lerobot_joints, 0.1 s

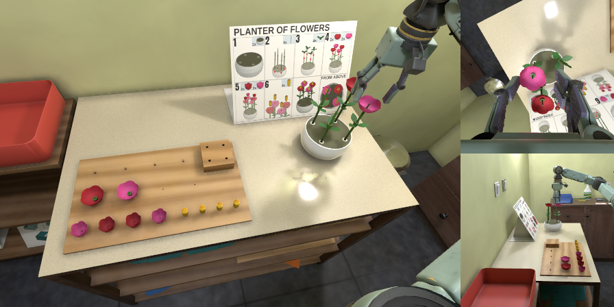R joints 57 108 -73 85 -73 108 -145, 742 -109 249, 0 0 -100, 4 100 0, 64. Torso joints 616. Base. Camera 229 197 629, 59 3 -81, 13 -99 6
{"j1.pos": 57.1, "j2.pos": 107.7, "j3.pos": -72.7, "j4.pos": 84.8, "j5.pos": -73.0, "j6.pos": 107.7, "j7.pos": -144.6, "grip.pos": 53, "t1.pos": 616.0, "forward.pos": 0.0, "left.pos": 0.0, "turn_left.pos": 0.0}

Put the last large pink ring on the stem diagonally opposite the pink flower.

{"j1.pos": 56.1, "j2.pos": 108.7, "j3.pos": -71.7, "j4.pos": 89.6, "j5.pos": -70.5, "j6.pos": 107.1, "j7.pos": -136.0, "grip.pos": 53, "t1.pos": 615.9, "forward.pos": 0.0, "left.pos": 0.0, "turn_left.pos": 0.0}
